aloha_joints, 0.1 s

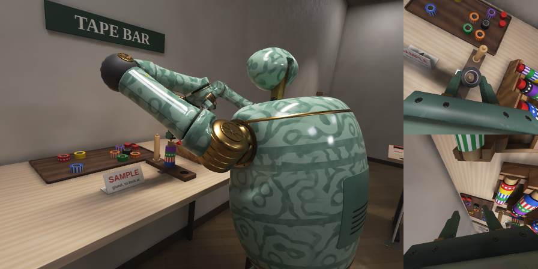R joints 104 28 -58 69 -110 90 80, 699 -92 187, 29 67 -69, -83 -18 -53, 52. L joints 142 36 -99 130 -126 116 76, 470 159 149, 45 21 -87, 41 -91 -1, 40. Torso joints 171. Base. Camera -224 604 345, 74 -63 -22, -63 -77 8
[2.481, 0.630, -1.734, 2.271, -2.203, 2.023, 1.327, 0.37, 1.809, 0.480, -1.007, 1.203, -1.923, 1.575, 1.397, 0.47, 0.171, 0.000, 0.000, 0.000]

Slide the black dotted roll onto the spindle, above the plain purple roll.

[2.444, 0.629, -1.751, 2.299, -2.239, 2.005, 1.370, 0.33, 1.809, 0.480, -1.007, 1.204, -1.923, 1.575, 1.397, 0.47, 0.171, 0.000, 0.000, 0.000]
